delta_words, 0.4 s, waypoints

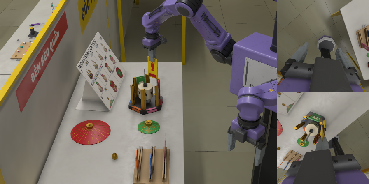R 25 994 1866, 0 100 0, 64 0 77, 2. L 305 912 1027, 0 100 0, -69 0 73, 94. Base. Camera 1239, -3 54 84, 100 5 0

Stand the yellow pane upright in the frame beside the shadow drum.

R down 50 close 2 L right 0 B500500500
